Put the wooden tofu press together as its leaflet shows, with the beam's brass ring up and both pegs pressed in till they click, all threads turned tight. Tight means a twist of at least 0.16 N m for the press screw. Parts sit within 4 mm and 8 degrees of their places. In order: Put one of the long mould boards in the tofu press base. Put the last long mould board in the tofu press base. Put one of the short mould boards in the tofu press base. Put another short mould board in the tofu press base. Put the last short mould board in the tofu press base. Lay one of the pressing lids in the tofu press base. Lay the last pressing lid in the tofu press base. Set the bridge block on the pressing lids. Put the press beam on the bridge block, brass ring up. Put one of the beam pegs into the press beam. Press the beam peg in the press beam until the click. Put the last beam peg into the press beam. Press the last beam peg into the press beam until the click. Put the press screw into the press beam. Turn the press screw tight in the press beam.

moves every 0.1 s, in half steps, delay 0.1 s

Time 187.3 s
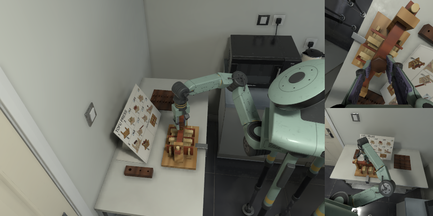C543 R511750482500600500404500473037e590710521

R500500500500610500500e500504503
R500500500498610501500e500504503
R500500500498612501500e503496498
R500500500498612501500e502498499
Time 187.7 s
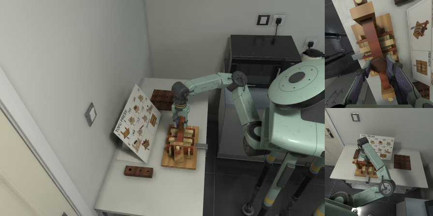C543 R511750482500600500416500554037e590710521

R500500500498610501500e498508504
R500502500498610501500e498502501
R500502500499610498500e501502502
R500500500497610500500e503496498
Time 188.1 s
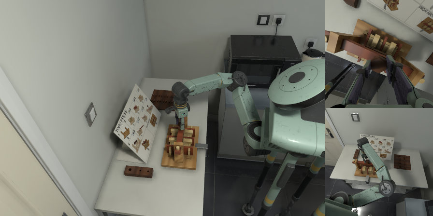C543 R511751482500600500483500599037e590710521

R500500500498610501500e502498499
R500502500500610500500e498508504
R500502500500610500500e501502502
R500500500498612501500e500500500
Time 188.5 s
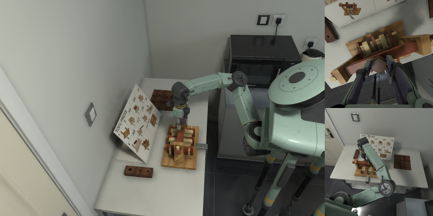C543 R511751482500600500561500579037e590710521

R500500500498610501500e498508504
R500502500500610500500e500500500
R499502498500612500500e499498498
R500502500500612500500e506490495
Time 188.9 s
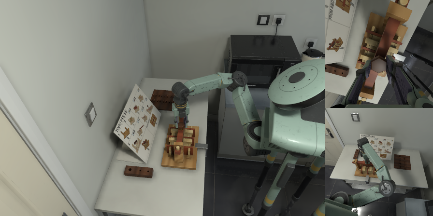C543 R511751482500600500600500508037e590710521

R500502500500596500500e502496499
R500500500500570500500e500500500
R498500501500544500500
R498500501500528500500
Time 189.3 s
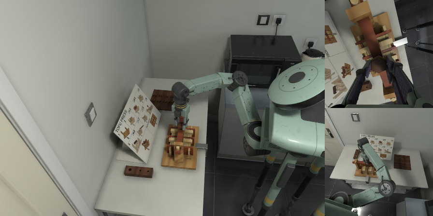C543 R511751482500600500585500447037e591710521

R500500500500514500500
hold
R500500500500502500500
hold
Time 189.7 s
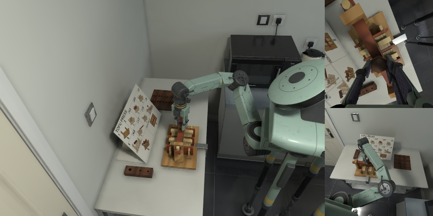C543 R511751483500600500580500440037e591708520

hold
R500500500500500500513
hold
hold
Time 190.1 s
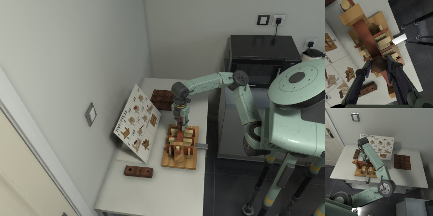C543 R511751483500600500579500439040e591708520

hold
hold
hold
R500500500500474500500
R500500500500430500500
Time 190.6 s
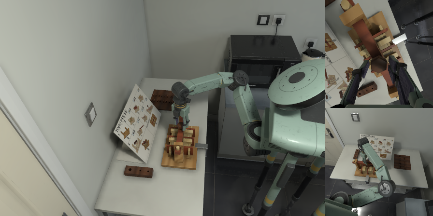C543 R511751483500600500579500439050e591708520

R500500500501402502500
R500502500500390500500e476554521
R500500500500390500500e478540514
R499500498500390500500e489518506
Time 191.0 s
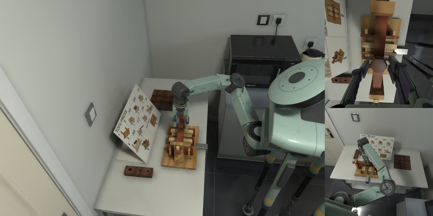C543 R511751483500600500600500500050e587717523

R500500500500390500500e499498498
R500500500501392502500e500500500
R500500500501388502500e502498499
R500502500500390500500e499498498
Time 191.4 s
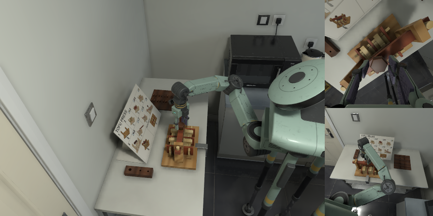C543 R511751483500600500568501574050e586719524

R500500500502390499500e497500500
R500500500500388500500e502496499
R500500500500388500500e500502500
R500500500500390500500e500500500
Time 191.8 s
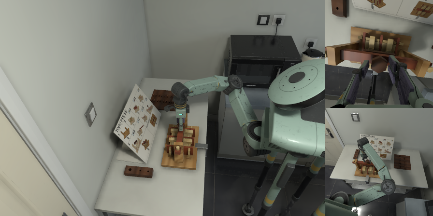C543 R511751482500600500491500600050e586718524

R500500500500402500500
R500500500500432500500e497508502
R500500500500456500500e507494500
R500500500500472500500e509484496
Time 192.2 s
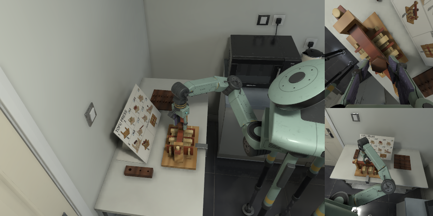C543 R511751482500600500429500571050e585720524

R502500499500484500477
R500500500
hold
hold
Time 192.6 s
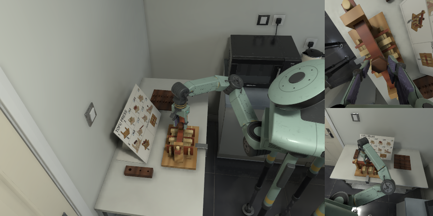C543 R511751482500600500420500560043e586718524

hold
hold
hold
hold
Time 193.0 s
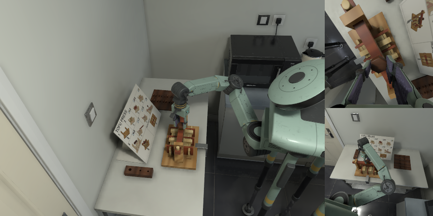C543 R511751482500600500420500560037e586718524

R500500500500522500500
R500500500500562500500
R500500500500590500500
R500500500500598500500e518464487
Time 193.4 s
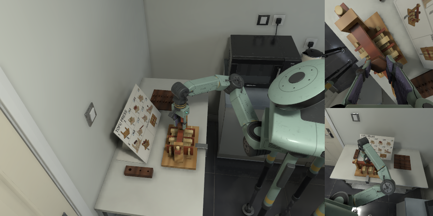C543 R511751482500600500435500576037e588715523

R500500500500598500500e510480493
R500500500500598500500e505492496
R500500500500598500500e503496498
R500500500500600500500e498504501
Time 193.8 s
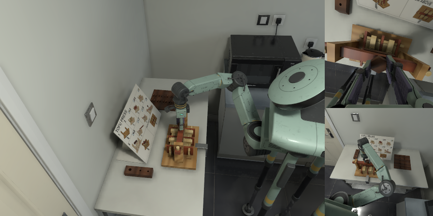C543 R511751482500600500502500600037e590710521

R500500500500600500500e500500500
R500500500500598500500e498502501
R500500500500598500500e498502501
R500500500500598500500e500500500
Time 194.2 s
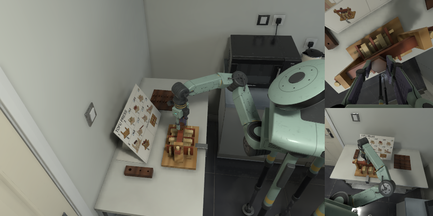C543 R511751483500600500570500571037e590710521

R500500500500598500500e498504501
R500500500500600500500e502496499
R500500500500590500500e502496499
R500500500500574500500e501502502
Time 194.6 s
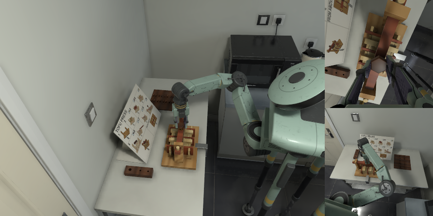C543 R511751483500600500600500505037e590710521

R500500500498560501500
R500500500498544501500
R500500500500534500500
R500500500500522500500
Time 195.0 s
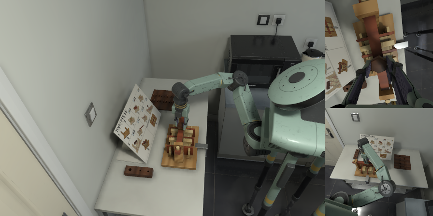C543 R511752483500600500592500460037e591709520

R500500500500512500500
R500500500500506500500
hold
hold
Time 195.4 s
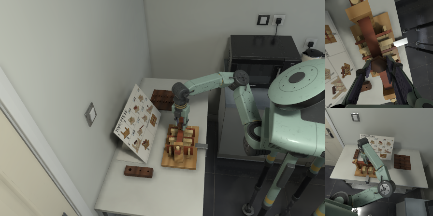C543 R511752482500600500587500451037e592707519

R500500500500500500519
hold
hold
hold
